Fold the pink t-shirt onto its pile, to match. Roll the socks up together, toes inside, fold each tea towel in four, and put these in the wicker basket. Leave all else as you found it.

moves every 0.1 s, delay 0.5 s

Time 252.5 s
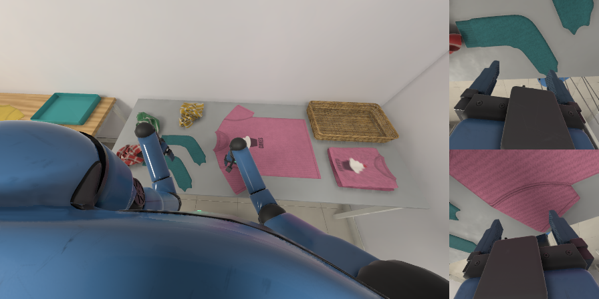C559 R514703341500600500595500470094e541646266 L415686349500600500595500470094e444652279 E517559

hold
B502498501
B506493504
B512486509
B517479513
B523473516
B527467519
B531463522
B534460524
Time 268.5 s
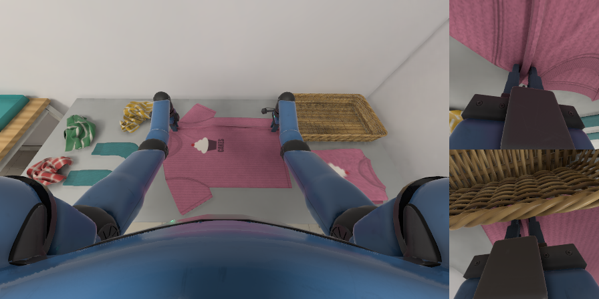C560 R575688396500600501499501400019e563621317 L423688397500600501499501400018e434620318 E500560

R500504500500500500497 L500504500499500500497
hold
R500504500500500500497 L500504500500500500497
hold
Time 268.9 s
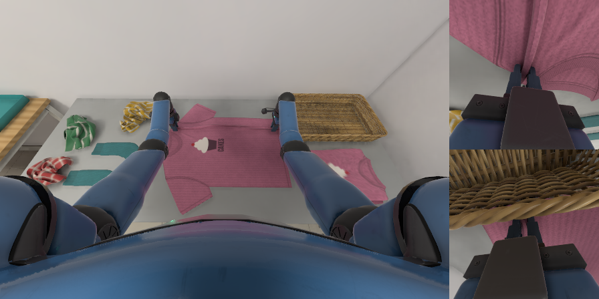C560 R575688396500600500499500400014e563620317 L423688397501600501499501400013e434620318 E500560

R500505500499500500497 L500504499500499500497
hold
R500504499
R500504499500500500500
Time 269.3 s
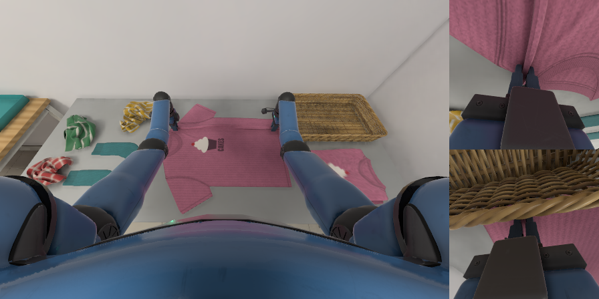C560 R575688396500600501499501400008e563621317 L423688397501600501499501400007e434620319 E500560

hold
L500504500500500500507
hold
hold
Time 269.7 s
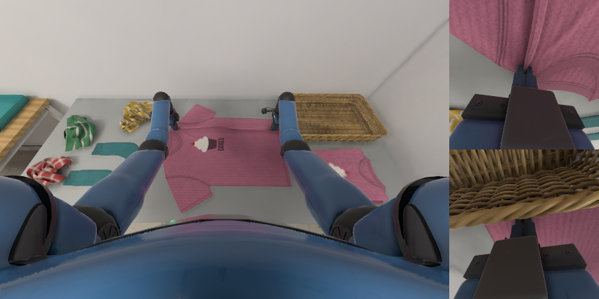C560 R575688396500600500499500400006e563620317 L423688397501600501500501400005e434620318 E500560

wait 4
L500504500499500500490
hold
R500501500 L500501500
R500499500 L500499499
R500499500 L500499500
L500499500
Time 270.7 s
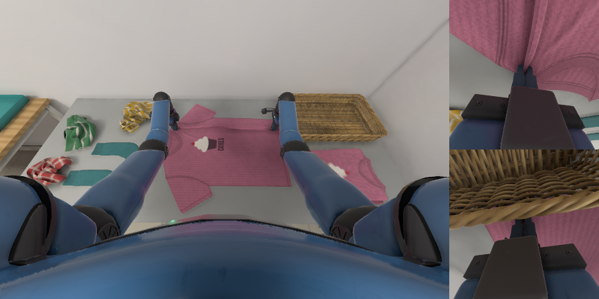C560 R575688396500600501499501400006e563621317 L423688397501600501500501400005e434620319 E500560

hold
hold
hold
hold
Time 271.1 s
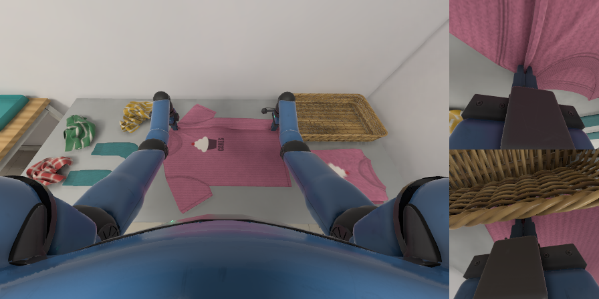C560 R575687395500600500499500400006e563621316 L423687396501600500500500400004e434620318 E500560

R500498500 L500498500
R500494499e500495500 L500494499e501497499
R500488499e500488500 L500488499e501489499
R500481500e500482500 L500482500e501482499
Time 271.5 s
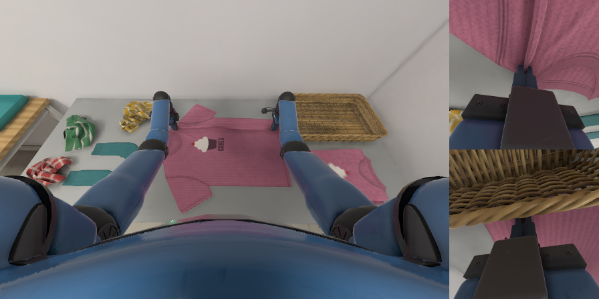C560 R575687395500600500499500400006e563621316 L423687397501600500500500400004e434620318 E500560

R500476500e500481500 L500476500e501481499
R501475499e500481499 L500475499e501482499
R501479499e500480499 L500478499e500481499
R500479500e500479500 L500479500e500480500
R500480500e500480500 L500480501e500480500
